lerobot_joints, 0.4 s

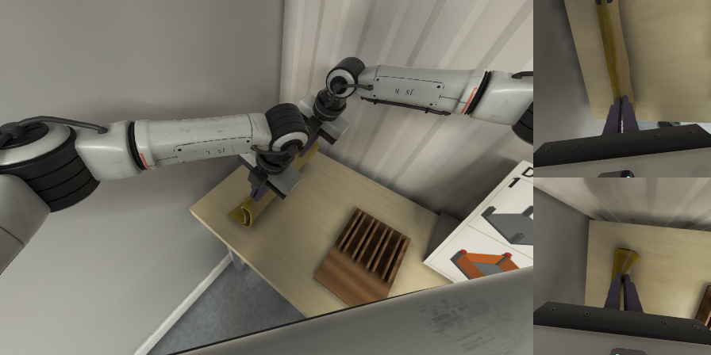R joints 85 43 -97 84 -94 64 94, 578 -213 109, 22 17 -96, -76 -59 -28, 7. L joints 81 -4 -95 80 -111 93 34, 451 -57 108, 21 16 -96, -76 -59 -27, 5. Torso joints 362. Base. Head -12 52. Camera 144 -16 574, 60 -13 -79, -21 -98 0
{"right_j1.pos": 85.0, "right_j2.pos": 43.2, "right_j3.pos": -96.6, "right_j4.pos": 84.5, "right_j5.pos": -93.9, "right_j6.pos": 63.7, "right_j7.pos": 94.0, "right_grip.pos": 6, "left_j1.pos": 81.4, "left_j2.pos": -4.5, "left_j3.pos": -94.8, "left_j4.pos": 80.5, "left_j5.pos": -110.9, "left_j6.pos": 93.2, "left_j7.pos": 34.0, "left_grip.pos": 4, "t1.pos": 361.5, "forward.pos": 0.0, "left.pos": 0.0, "turn_left.pos": 0.0, "pan.pos": -12.1, "tilt.pos": 51.9}

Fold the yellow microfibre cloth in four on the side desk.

{"right_j1.pos": 81.7, "right_j2.pos": 48.3, "right_j3.pos": -97.9, "right_j4.pos": 89.6, "right_j5.pos": -96.8, "right_j6.pos": 60.0, "right_j7.pos": 94.6, "right_grip.pos": 5, "left_j1.pos": 78.0, "left_j2.pos": -8.4, "left_j3.pos": -97.6, "left_j4.pos": 79.3, "left_j5.pos": -113.3, "left_j6.pos": 91.7, "left_j7.pos": 37.9, "left_grip.pos": 4, "t1.pos": 361.5, "forward.pos": -0.2, "left.pos": 0.0, "turn_left.pos": 0.0, "pan.pos": -12.1, "tilt.pos": 51.9}
